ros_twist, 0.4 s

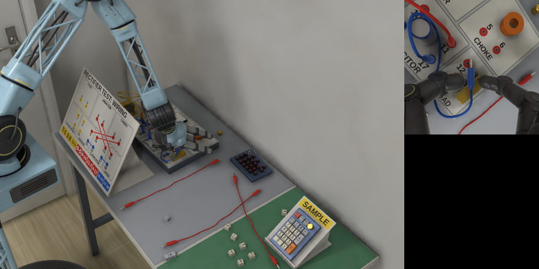R 647 -66 63, 38 21 -90, 72 -67 15, 19, tips 0 -22 157, 30 125 157, 0 20 160, -30 125 157. Base. Camera -204 -1207 1358, 49 58 -65, 76 -64 1

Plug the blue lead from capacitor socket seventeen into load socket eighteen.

twist: {linear: {x: -0.002, y: -0.002, z: -0.022}, angular: {x: 0.00, y: 0.00, z: -0.02}}
gripper: {position: 0.019}
thumb: {thumb_x: 0.000, thumb_y: 0.000, thumb_z: 0.000}
index: {index_x: 0.000, index_y: 0.000, index_z: 0.000}
middle: {middle_x: 0.000, middle_y: 0.000, middle_z: 0.000}
ring: {ring_x: 0.000, ring_y: 0.000, ring_z: 0.000}
cmd_vel: {linear: {x: 0.000, y: 0.000}, angular: {z: 0.000}}
